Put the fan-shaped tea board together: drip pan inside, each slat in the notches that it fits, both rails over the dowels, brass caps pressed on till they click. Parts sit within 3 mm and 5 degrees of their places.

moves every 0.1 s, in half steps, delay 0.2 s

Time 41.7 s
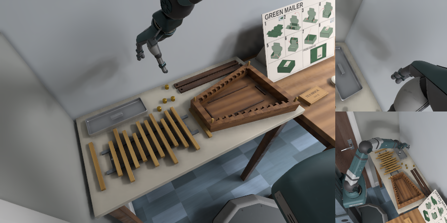C551 R483596378500600501427500568096t515488623i521606624m504606625e559494311

hold
B501500505
B502500519
R499500498 B505500538
B507500554
R499500498 B508500562
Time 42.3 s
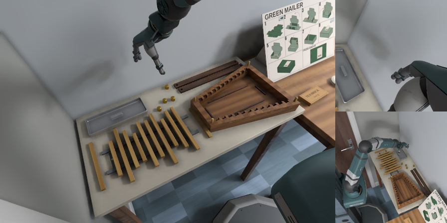C551 R479596375500600500425500566096t515488623i521606624m504606625e558494310

R500500500 B508500565
B508500561
B507500550
B504500534
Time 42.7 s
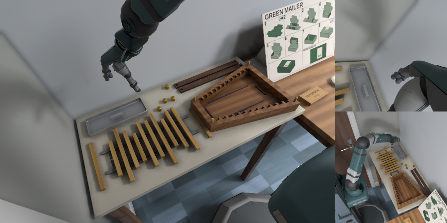C551 R459596353500600500414500551096t515488623i521606624m504606625e549494305

R501500502 B502500516
R504500502
R501500502
hold
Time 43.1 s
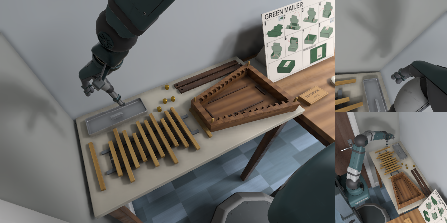C551 R451596342500600501410500544096t515488623i521606624m504606625e544494301

hold
hold
Rm500499500
Ri498500500m500488501
Ri496500500m500457488
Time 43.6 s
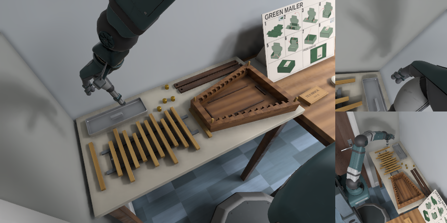C551 R451596343500600501410500544096t515488623i521606624m504606625e544494301

Ri495500500m501442464
Rm502457455
Ri498500500m502481466
hold
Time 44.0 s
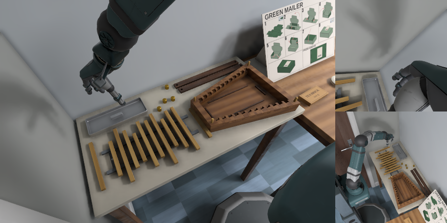C551 R451596343500600501410500544076t515488623i517605624m505553602e544494301

Rm500498493
Rm500499495
R500502503498502501500t500510501i500490501
R499508508497506502500t500512501i500489501
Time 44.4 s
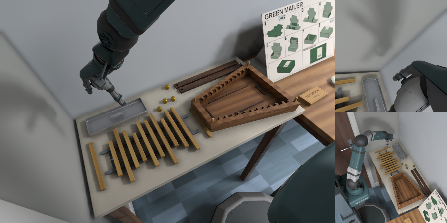C551 R451596343500600501410500544072t515488623i516605624m506544577e544494301

R498518514495512506500t500514501i500486501
R494528519491518509500t500512500i500487500
R491536526488524511500t500513500i500487500
R490542531488528514500t500513500i500488500
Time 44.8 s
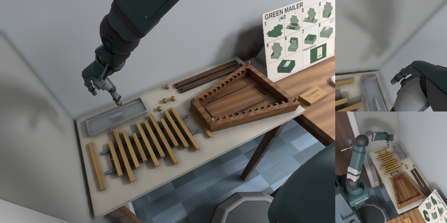C551 R450599345497600498413499550051t515501624i516591625m506543574e543495302

R492546533486530515500t500512500i500488500
R492546533486530515500t500510500i500488500
R492546533486530515500t500509500i500490500
R490546531484528516500t500508500i500495500
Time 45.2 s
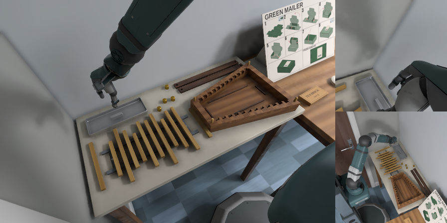C551 R448608351487598489425497566028t515516625i516575625m506543574e539500306

R490546531484528516500t500500499
R493546532486528518500t500504499i500493499m500500497
R492550533487526516500t500500499i500499500m500501500
R490554534488524514500t500505500i500496499m500500499
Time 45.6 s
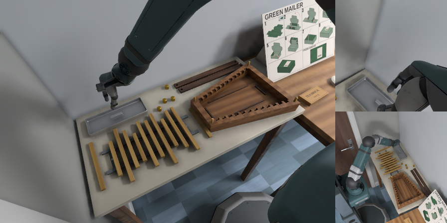C551 R445618357473595482441498581018t515523624i516568625m506543574e534508311

R490558531490518510500t500501501i499502501m500500502
R492554527495510506500i500499500m500500501
R493546522500504503500i500502500
R494532516501502502500i500501500
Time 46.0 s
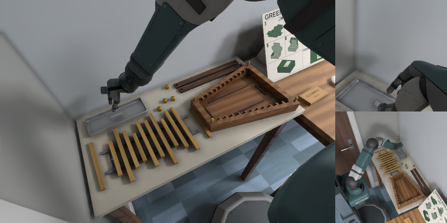C551 R442629363462590480454501589014t515526624i515566626m506543574e530517316

R497520510t500501500
R501508504
hold
hold
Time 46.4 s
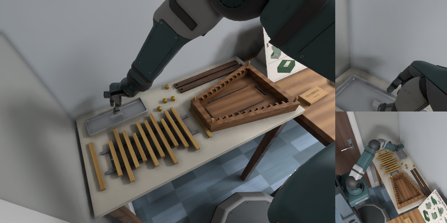C551 R441635366461590480456500590014t515526625i516567626m506544574e527524319

hold
R497514500
R492528499
R490534497
R492532499
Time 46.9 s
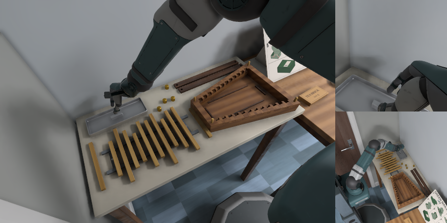C551 R441636366461590480455500590014t515526625i516567626m506544574e527525320

R494528499
R497526500501500502500
R500524500
R500520500
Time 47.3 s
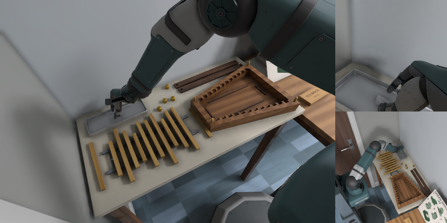C551 R439644366460590480455500589014t515526625i516567626m506544574e525532320

hold
hold
hold
Rt500506500i500494500
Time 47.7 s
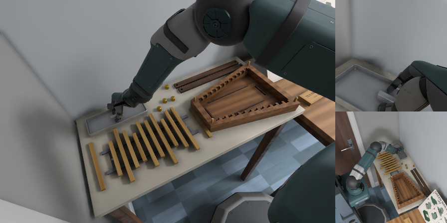C551 R439647365460590480455500589014t515527625i516567626m506544574e524534321

hold
Ri500494500
Rt499505500i500494500
Rt499505500i500494500
Rt500505500i501494500
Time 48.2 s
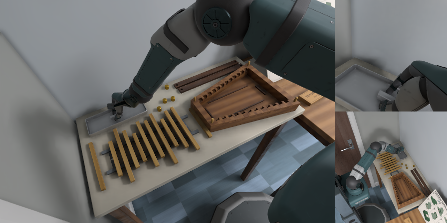C551 R439647365460590480455500589005t516532625i516561626m506544574e524534321

Rt500501499i501497499
Rt500505498i501493497m500500499
Rt500507498i501491497m500500497
Ri501492498
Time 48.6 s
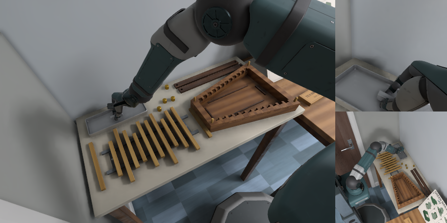C551 R439647366460589480455500589002t515534625i516558627m506544574e524534321

Ri501493498m500500497
Rm500500497
Rm500500497
hold
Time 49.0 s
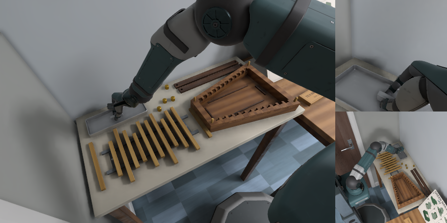C551 R439647365460590480455500589001t515534625i516557626m506544570e524534321

R500492500t501507498m500500497
R500482500
R500468500
R500458500m500500497
R501438502
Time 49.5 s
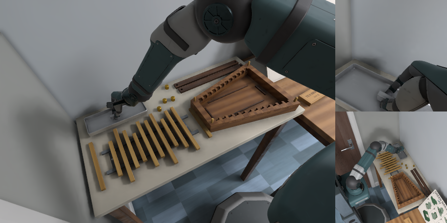C551 R439645365460590480455500589001t515534625i516557626m506544567e524533321

R504422499
R516412501500500497500
R534416503
R561442506504500495500
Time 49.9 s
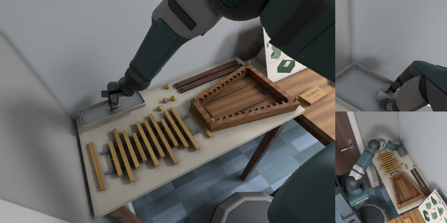C551 R440631366460590480455499589001t515534625i516557626m507544564e527524319

R585470506504500492500
R601488507506500491500
R606492508507500490500
R607494510506500488500
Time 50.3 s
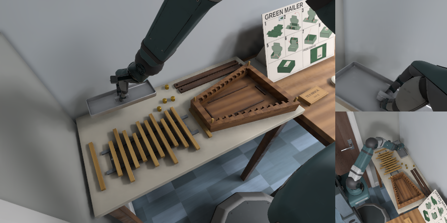C551 R454621367464592483456499590001t515534625i516557626m507544564e536510317

R606494511506500488500
R606496511506500488500
R609496511508500487500
R609498511508500487500
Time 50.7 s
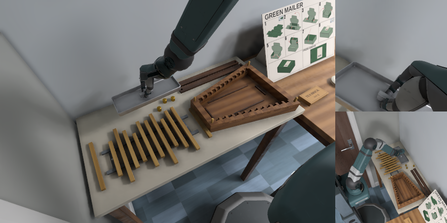C551 R477620369471595488455497590001t515534625i516557626m507544564e545501317

R609498511507500485500
R609500511507500485500
R607498512507502485500
R609500511507502485500
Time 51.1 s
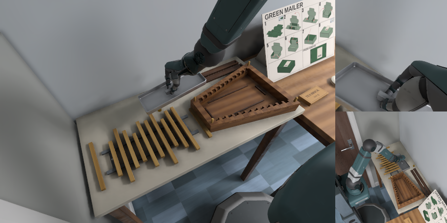C551 R500620371480598493455497589001t515534625i516557626m507544564e555495317

R609500511506502484500
R609500511506500484500
R607500512504500482500
R604500512506502484500
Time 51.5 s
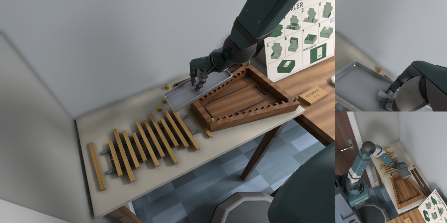C551 R522620373490599498456497590001t515534625i516557626m507544564e564490317

R599500511504502485500
R589502511504502485500
R580508509502500486500
R567516509504500488500
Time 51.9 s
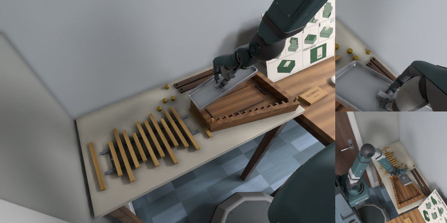C551 R543620375501600502456499590001t515534625i516557626m507544564e573488317

R556520507503500490500
R543518506503500493500
R531514502501500494500
R516506501
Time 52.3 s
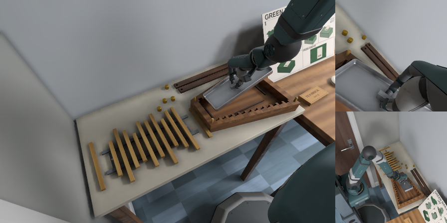C551 R557624377509600504457500590001t515534625i516557626m507544564e578489321

R506502501502500499500
hold
R503498500
R503498500
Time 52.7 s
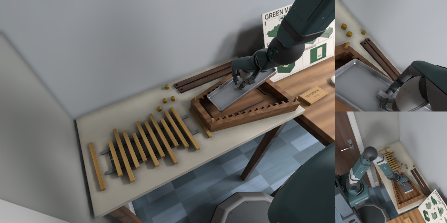C551 R559625377510599505456500590001t515534625i516557626m507544564e578489322

R501502502
R500510503
R500522503
R500530500
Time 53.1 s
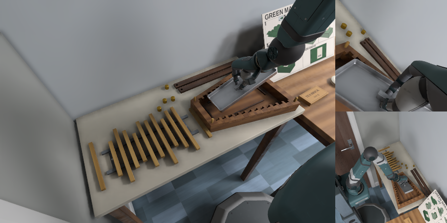C551 R559626377510599505456500590001t515534625i516557626m507544564e578489323

R500530500
R500524500
R500522500
R500524500
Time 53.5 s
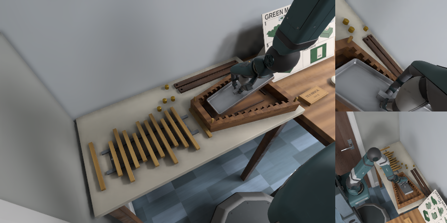C551 R559632377510599505456500590001t515534625i516557626m507544564e576494329

R500526500
R502528499
R502528499
R500526500
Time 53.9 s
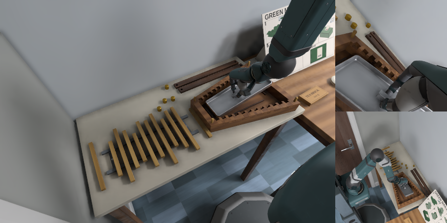C551 R559637377510599505456500590001t515534625i516557626m507544564e575498332

R500524500
R500520500
R500516500
R500512500
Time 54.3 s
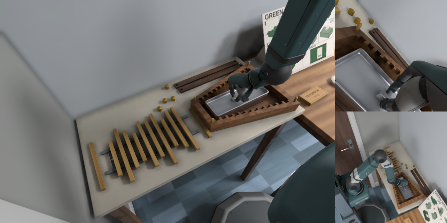C551 R559643377510599505456500590001t516534625i516557626m507544564e574503337

hold
R502506499
hold
hold
R502500499
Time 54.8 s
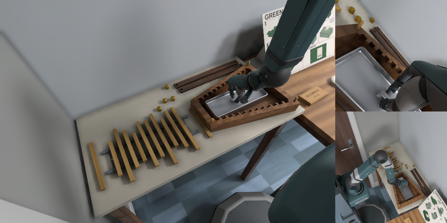C551 R559644377510599505456499590001t516534625i516556625m507544564e573504339

R502496499t501508497i501495498
R502498499
R502504496
R500510497
R502512499
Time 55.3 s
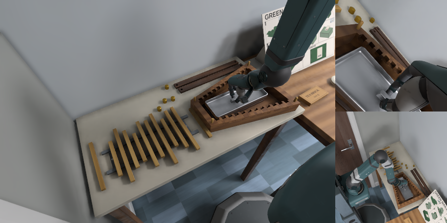C551 R559644377510599505456500590001t516534624i516557625m507544564e573504338

R502512499
hold
hold
R502506496
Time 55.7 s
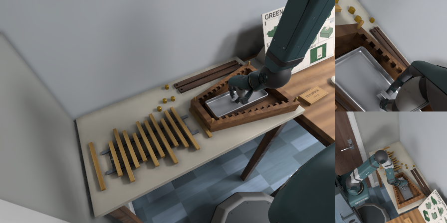C551 R559644377510599506457499590001t516534624i516556625m507544564e573505339

R503498498
R503496500
R504496502499498498500
R503498505
R503502505
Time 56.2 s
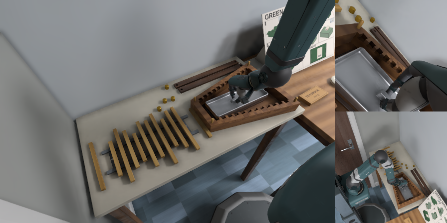C551 R559644377510599505456500590001t516534624i516557625m507544564e573504338

R502508503500500500500
R502512503
R501512502
R501512502
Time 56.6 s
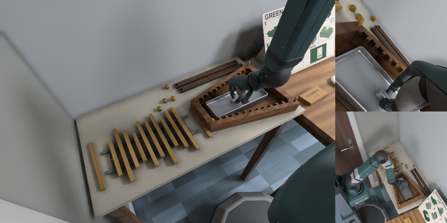C551 R560645377511599505456500590001t517534624i516557625m507544564e573505339

R501514502
hold
Rt499507498i501493498
hold
R503512500
R503506500
R503500500
